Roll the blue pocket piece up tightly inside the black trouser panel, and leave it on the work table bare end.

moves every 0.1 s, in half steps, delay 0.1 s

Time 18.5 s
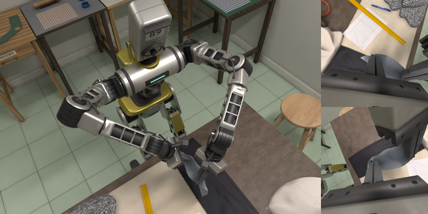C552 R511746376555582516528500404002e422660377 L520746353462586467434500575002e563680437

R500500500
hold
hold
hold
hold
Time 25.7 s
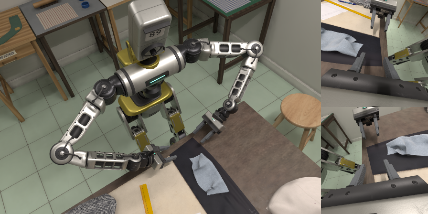C552 R495780403574550545552500415052e391719374 L526781422426550455448501585052e596717502

hold
hold
R514528510 L482526491
R526554520 L467550485
R520550513 L478546488
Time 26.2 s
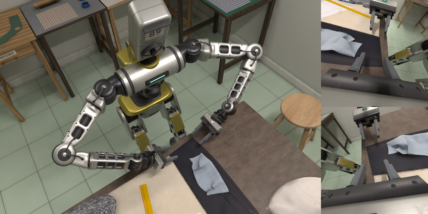C552 R498786405574550545552501415052e395724372 L522786420426550455448500586052e596722497

R507530503 L493528497
R500518500 L500518500
R498512500500500500485 L502512500500500500485
R500508498 L502508500
R500508500500500500490 L502508500502500500490
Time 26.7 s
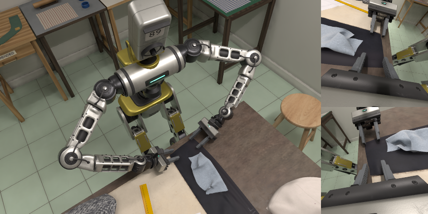C552 R499790405574549545552499415028e396727373 L522790419426549455449500586038e595725496

R500508498500500502490 L502508500502500500490
R498506500502500502490 L504508497502500498490
R500508500502500502490 L504508497502498498490
R498508500501500504491 L502508498502498500490
R498508500501500504491 L502508500502500500490
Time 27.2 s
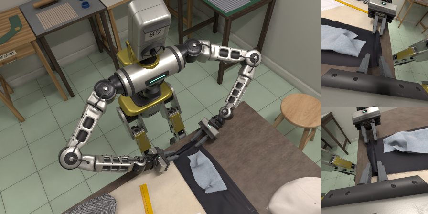C552 R499790405575549545552499415013e396728373 L522790419426549455448501586018e595725496

R498508500500500502494 L502508500502500498491
R498508500500500502494 L502508500502500498491
R498508500501500504494 L500508502502500500495
L500508502502500500495
hold
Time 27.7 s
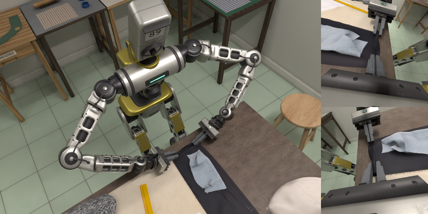C552 R499790405575549545552499414012e396728373 L522790419425549455449501586002e595725496

hold
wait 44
R496500501521514515500 L502500500522486510500
R496492501543528527500 L500494502545470525500e507472483
R499490504559540538500 L498490502561460534500
R497490507571548545500 L497490505572452540500
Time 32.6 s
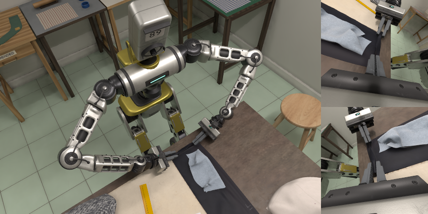C552 R499789405574550545532532411012e397724371 L522789419426550455436468570002e596721493

R495492509575552548500 L495492509577448544500
R493494509575552548500e518466485 L494494511577448546500
R493496509575552548500 L495496509577448546500
R495498507575552548500 L495498507577448544500
R498500502575552546500 L497500505577446544500
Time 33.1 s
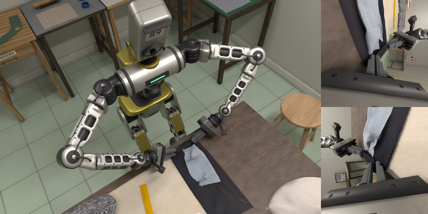C552 R498788408574551545467584457011e401717368 L520787421426551456447416492002e597714489

R500500500575552546500 L500500500577444546500
R500500500575552546500 L500500500575446548500
R500500502575552546500 L500500500575446546500
R500500502575554546500 L500500500575446546500
R500500500575554546500 L498500500575446546500
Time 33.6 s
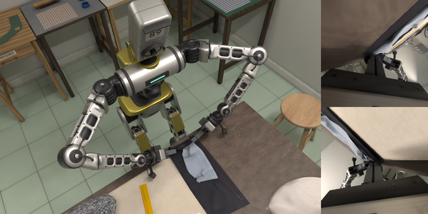C552 R498787408574551544433560543003e404713366 L520787421427551454507440421002e597710485

R500502500577552546500 L500500500575446548500
R500500500577552546500 L500500498573444548500
R500500500575552546500 L500502500573444546500
R500500502575554546500 L500502502575446548500
R500500500577554546500 L500500500573446548500e498492488
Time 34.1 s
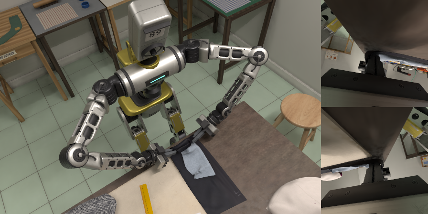C552 R498788408574552544460482590003e408710365 L520788421428551453563518424002e596707481

R500500498577552544500 L500500498573446548500e500500498
R500500500575552544500 L500500500573446548500e500502502
R500500500575554546500e506496499 L502500500573444548500e501500504
R500500500577554546500e498502500 L500500500574444550500e501500504
R500500500577554546500e498502500 L500500500574446550500e500498500
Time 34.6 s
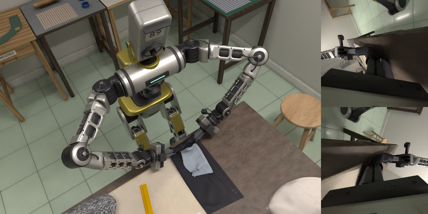C552 R498787408574551543529417548003e411707364 L520787421429551452556583506002e596707481

R500502500577552546500e498502500 L500500500574446550500e501502506
R498502500577554544500e496504501 L500500502574444550500e499508508
R498500500578556541500e485512505 L498500502572442555500e503512516
R497500505582558539500 L499500504569440557500
R495500507583560536500e479522508 L497502509569440559500
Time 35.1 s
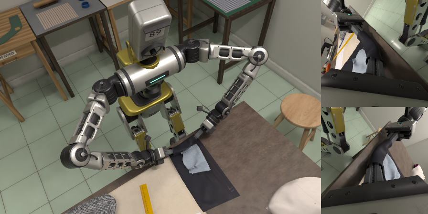C552 R497788408577548542564435459003e409710364 L520787422430549448490565575002e597709484

R493500509583558536500 L495500509567442561500
R495500505585556534500 L495500507567444561500
R497500505583552532500 L497500507563448560500
R498500502557536523500 L499502504544464543500
R498500500529518513500 L500502502524482522500
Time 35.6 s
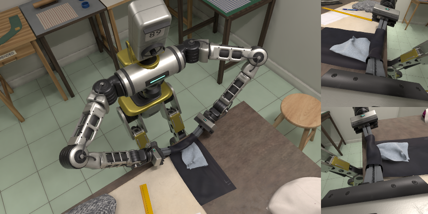C552 R497788410582544538544495411003e407712365 L519787423431543442438506578002e597711485

R498500500511506506500 L502502502512494508500
R500500500
R500500498500500500500 L500502500
R500500498 L500502500
hold
